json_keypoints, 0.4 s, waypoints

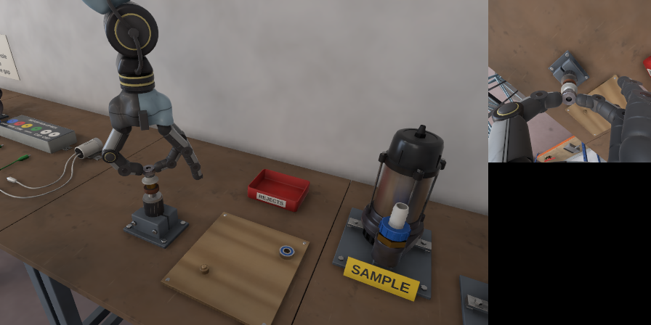R 492 -105 916, 0 0 -100, 76 -65 0, 21, tips 0 -24 157, 30 95 176, 0 20 159, -30 94 176. Camera 83 -557 1274, 76 42 -50, 50 -87 3
{"arm": {"points": [492.2, -105.2, 1036.3, 476.4, -92.1, 916.3, 507.3, -118.5, 916.2], "thumb": [0.0, -24.1, 157.3], "index": [30.3, 94.5, 176.0], "middle": [0.0, 19.9, 159.2], "ring": [-30.3, 94.0, 175.9]}}

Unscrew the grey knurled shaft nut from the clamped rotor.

{"arm": {"points": [493.2, -105.4, 1035.8, 479.1, -106.5, 915.9, 505.3, -103.4, 915.7], "thumb": [0.0, -15.2, 153.3], "index": [30.3, 94.6, 176.0], "middle": [0.0, 5.6, 152.6]}}
